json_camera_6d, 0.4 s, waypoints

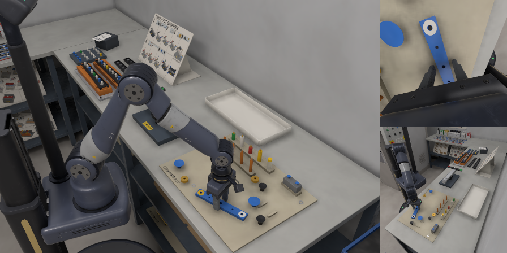R 107 263 1236, 3 80 59, -60 49 -63, 43. Camera 972, -3 -81 -59
{"arm": {"position": [0.107, 0.263, 1.236], "rotation": [0.796, 0.338, -0.503, -0.605, 0.488, -0.629], "gripper": 0.043}}

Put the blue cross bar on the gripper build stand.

{"arm": {"position": [0.107, 0.263, 1.237], "rotation": [0.796, 0.338, -0.502, -0.605, 0.488, -0.629], "gripper": 0.000}}
